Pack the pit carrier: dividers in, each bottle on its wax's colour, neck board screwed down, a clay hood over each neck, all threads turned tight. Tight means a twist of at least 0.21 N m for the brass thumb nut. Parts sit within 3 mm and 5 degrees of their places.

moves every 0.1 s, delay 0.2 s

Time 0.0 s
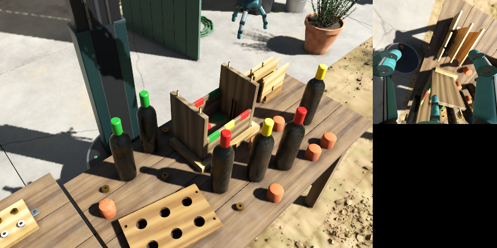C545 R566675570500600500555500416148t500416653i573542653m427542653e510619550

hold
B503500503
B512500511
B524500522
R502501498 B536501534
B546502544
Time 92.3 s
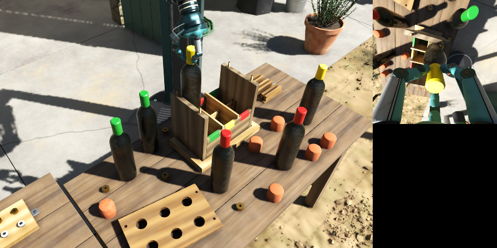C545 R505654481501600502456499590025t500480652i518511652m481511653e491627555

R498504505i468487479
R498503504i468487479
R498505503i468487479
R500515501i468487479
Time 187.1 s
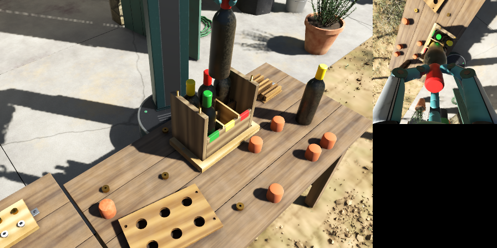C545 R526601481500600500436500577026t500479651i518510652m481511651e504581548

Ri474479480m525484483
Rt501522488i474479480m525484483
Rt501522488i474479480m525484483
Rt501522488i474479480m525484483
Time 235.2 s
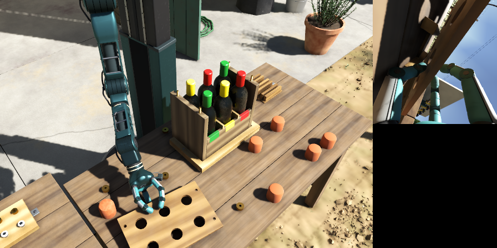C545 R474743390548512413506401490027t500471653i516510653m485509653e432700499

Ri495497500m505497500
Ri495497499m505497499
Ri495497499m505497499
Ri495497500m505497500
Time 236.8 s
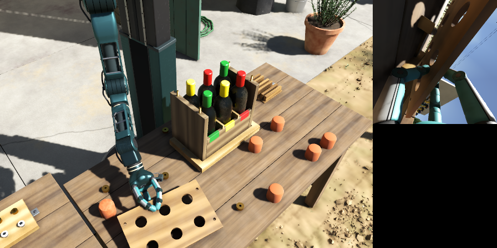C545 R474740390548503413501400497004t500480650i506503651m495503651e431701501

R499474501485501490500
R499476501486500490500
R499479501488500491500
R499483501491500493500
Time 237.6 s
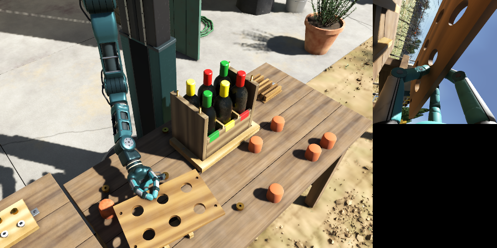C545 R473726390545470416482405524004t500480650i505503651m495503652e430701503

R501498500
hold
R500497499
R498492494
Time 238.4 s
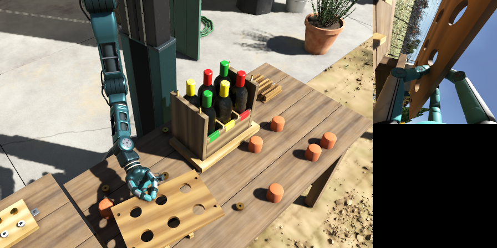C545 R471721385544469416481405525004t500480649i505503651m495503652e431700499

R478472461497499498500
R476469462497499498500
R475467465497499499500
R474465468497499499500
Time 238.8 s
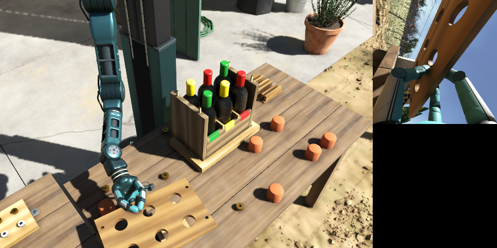C545 R462709368545466417480406528004t500480649i505503651m495503652e429696485

R473463471497498498500
R472461474496498498500
R472460476496497499500
R472458479497497499500
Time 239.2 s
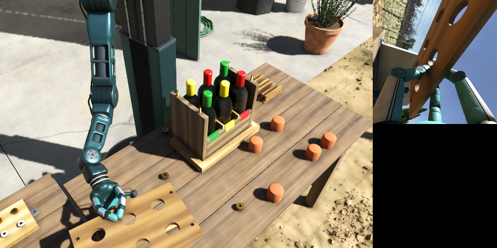C545 R450694355546462420478408531004t500480649i505503651m495503652e424690472

R471456482497497499500
R471456486497497500500
R471455489497497500500
R471454492499496501500
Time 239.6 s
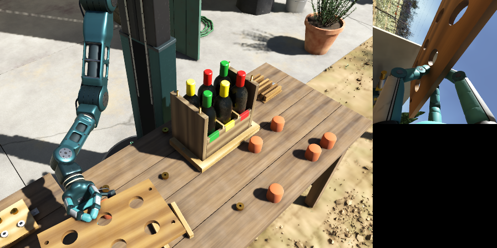C545 R438677347550460424477409533004t500480649i505503651m495503652e417682462

R471453495501496502500
R472455498503498502500
R474460501505499503500
R481471503505500503500
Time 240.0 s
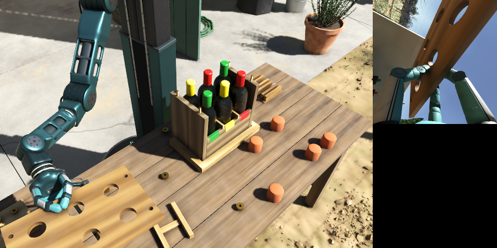C545 R426658345555463425479407530004t500480649i505503651m495503652e409675456

R487481503504502502500
R494492502503502500500
hold
hold
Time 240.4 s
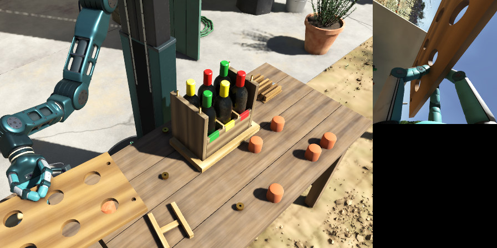C545 R420650346555471422483404523004t500480649i505503651m495503652e406671454

R500498500
hold
hold
B496500505
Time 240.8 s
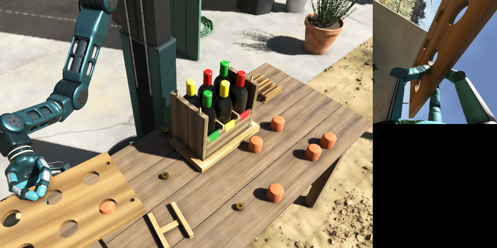C545 R420650345555471422483404523004t500480649i505503651m495503652e405671454

R501499501 B489500515
B480500526
R505497503499499500500 B471499537
B464498547
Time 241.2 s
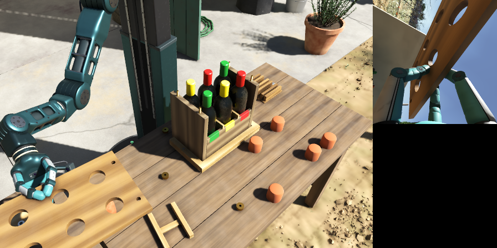C545 R428651347558471424481404522004t500480649i505503651m495503652e411671456

R504496503 B457498555
B451497560
R500498502 B446497568
B443496574
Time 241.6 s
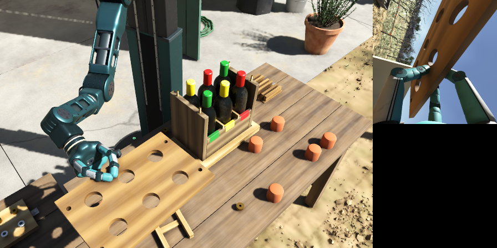C545 R469650363570471435479404519004t500480649i505503651m495503652e433671466

B440496577
B437495580
R499498502 B436495581
B436495581
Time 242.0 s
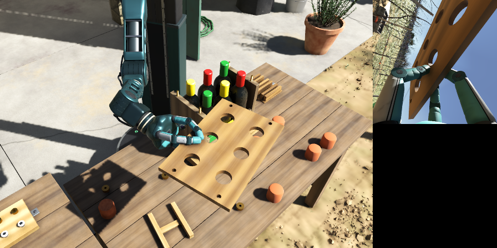C545 R520650395583471452475404514004t500480649i505503651m495503652e462671488

B438495578
B440496575
B444496570
B449496564
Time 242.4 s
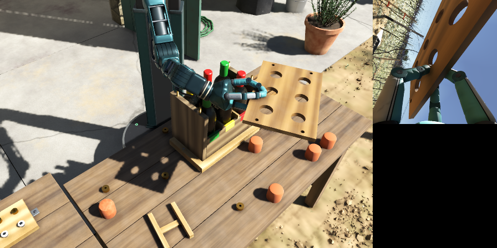C545 R565650441592471473472404508004t500480649i505503651m495503652e486671517

B454497558
B461498548
R498499498 B468498540
R498499497 B476498531
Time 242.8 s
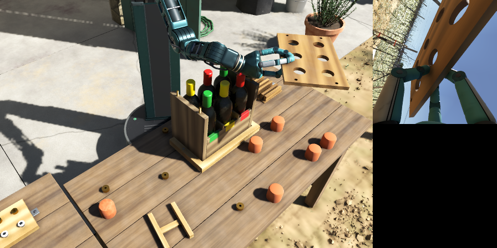C545 R590650481595471490471404503004t500480649i505503651m495503652e499671542

B483499519
R498499497 B492499508
R497500497
hold
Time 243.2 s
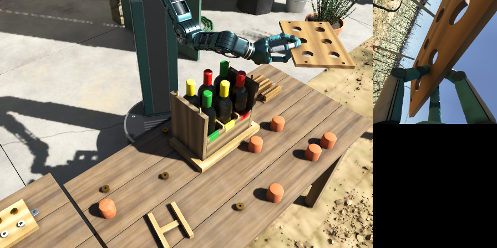C545 R597650496596471496471404501004t500480649i505503651m495503652e503671551

hold
hold
hold
hold
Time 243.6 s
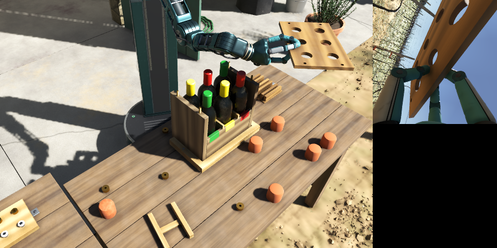C545 R596650495596471496471404501004t500480649i505503651m495503652e503671551

hold
hold
R490500501501501499500 B500500500
R479500503501503499500
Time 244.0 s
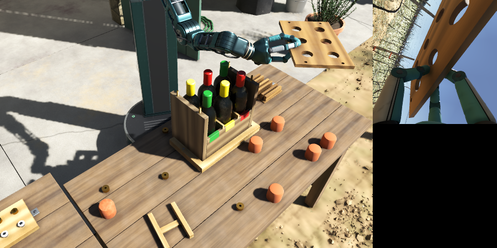C545 R597650496596471496471404501004t500480649i505503651m495503652e503671551

R465500504501506499500
R455500504501508498500
R449502505501509499500
R447503505501510499500
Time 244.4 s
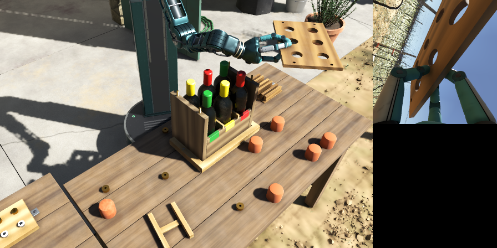C545 R584651497595471488471404502004t500480649i505503651m495503652e495679556

R446503505501511499500
R446504505501512499500
R447504505501513499500
R447505505501514499500
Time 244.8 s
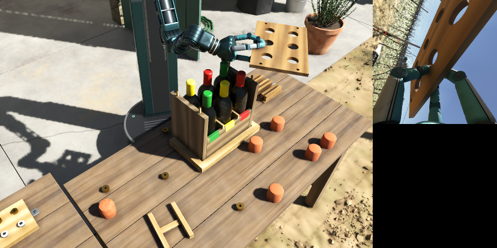C545 R561653498592472472473404505004t500480649i505503651m495503652e483690566

R447505504500515499500
R447506503500516498500
R448508501500517498500
R449510500499518497500
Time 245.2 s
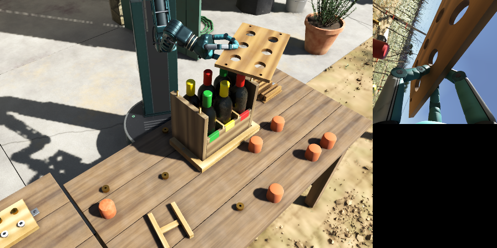C545 R538656499584473453475404510004t500480649i505503651m495503652e474697578

R453512499498518497500
R458516497498516498500
R468521495498513498500
R477525494499510498500
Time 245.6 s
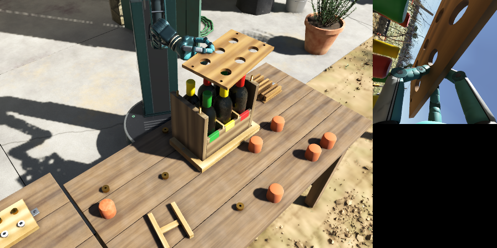C545 R518661499569471434476404517004t500480649i505503651m495503652e469701592

R488523494499506499500
R496518495499503499500
R501510498
R501503500
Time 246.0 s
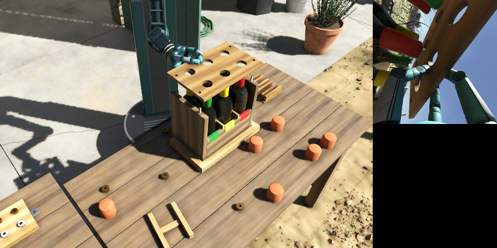C545 R511671496562470428478405521004t500480649i505503651m495503652e468702600

hold
hold
hold
hold
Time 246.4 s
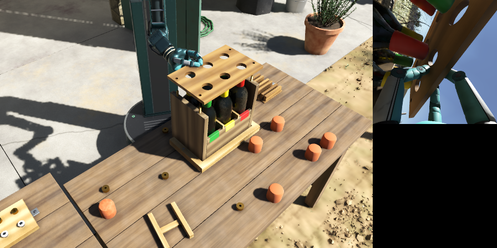C545 R512672496562470428477405521004t500480649i505503651m495503652e468702600

R500497500
R500497500499500499500
hold
hold
R501504502
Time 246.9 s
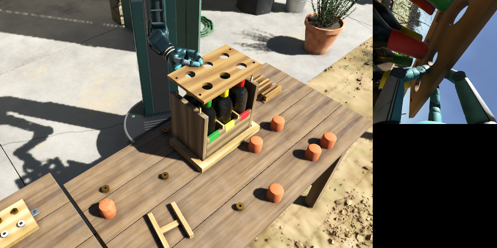C545 R512672496562469428477405521004t500480649i505503651m495503652e468702600

R502509503
R502511503499500499500
R501510502
R500510501
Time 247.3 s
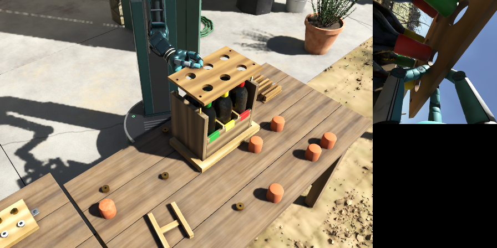C545 R512675496562469428477405522004t500480649i505503651m495503652e468702602

R500509500
R500510500
R500511500
R500511500
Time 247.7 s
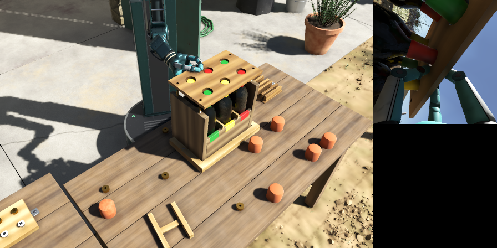C545 R512680496562469428477405522004t500480649i505503651m495503652e468702604

R500510500
R500508501
R500508501
R500509500
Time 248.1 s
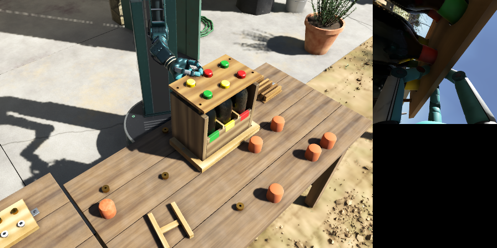C545 R512684496562469428477405522004t500480649i505503651m495503652e468702606

R500510500
R500510500
R500509501
R500505501
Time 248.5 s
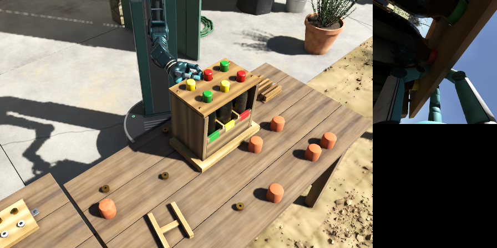C545 R513689496562469428477405522004t500480649i505503651m495503652e468702607

hold
R500501500500500500500
hold
hold
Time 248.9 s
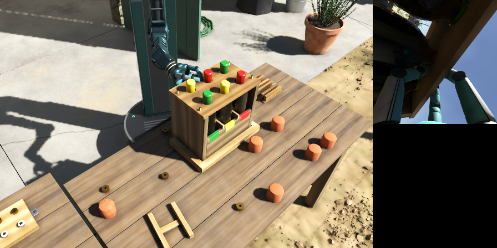C545 R512690497562469428478405522004t500480649i505503651m495503652e468702607

R500502500500500500500t500519491i472484476
Rt500515494i481489484m520488483
Rt500506500i498499496m502499496
Rt500499503i511507501m488507501
Rt500499503i512507501m486508501
Rt500499502i512507502m486508501
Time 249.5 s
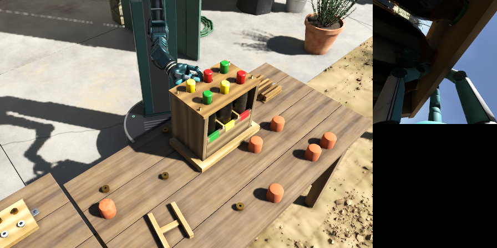C545 R512690497562469428478405522009t500479651i508505651m492505651e468702607

R500500500i508505501m490506500
Ri507504501m498501500
hold
Rt500501499i505503501m503498500
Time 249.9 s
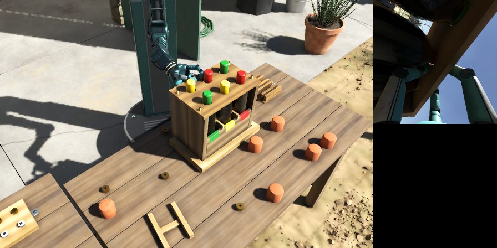C545 R512690497562469428478405522028t500478653i518510652m479512652e468702607

R500500500m502499500
R497500500i502501501
R494500501i501501502
R492500502i500500502
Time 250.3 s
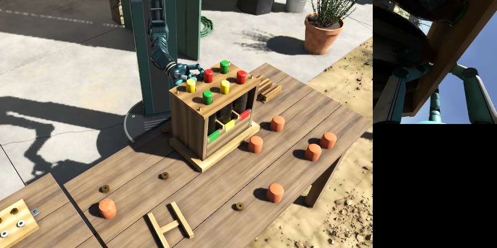C545 R512690497562469428478405522028t500479652i521512652m481511652e468702607

R491500503i498499501
R489499508i497498499
R486499515
R481500521
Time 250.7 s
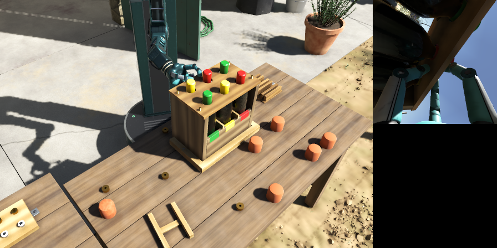C545 R508690499562469428478405522027t500479652i520512654m481511652e468702609

R479499523t500497500i502501499m498501500
R481498522t500491500i507504500m493504500
R485499517501501499500m493504500
R489501510504502498500
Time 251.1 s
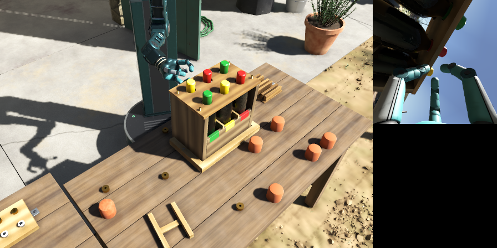C545 R500690508562469428478405522031t500476652i521512652m480512652e469702618

R492504503508504496500
R493510498512505494500
R494515495514507493500
R493517494515508492500
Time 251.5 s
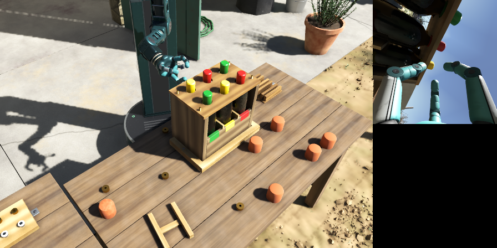C545 R496692510557474422474404513043t500470652i526515653m474515652e470701621

R493519493516508492500
R492520492516508492500
R491520491515508492500
R491520491515509492500
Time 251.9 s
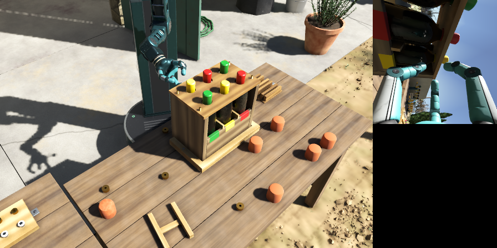C545 R492700507545487411463407495043t500470652i526515653m474515652e470701621

R491521490515509492500
R490521490515509492500
R489521490515509492500
R489519490515509491500
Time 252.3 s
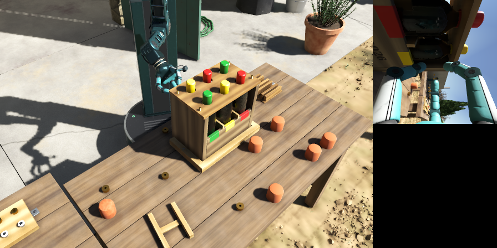C545 R488710502532503405451415481043t500470652i526515653m474515652e469701619

R489519490514509491500
R488519490514509492500
R488519490514509492500
R488518490515509491500
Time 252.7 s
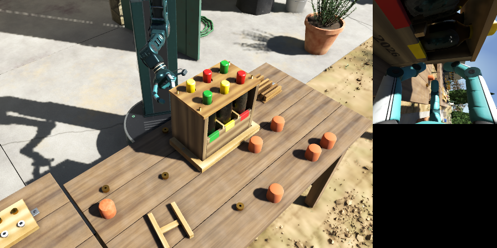C545 R482718498521519404437427472043t500470652i526515653m474515652e468702614

R487517490515509491500
R487515490514509491500
R488515490514509491500
R488514491514509491500
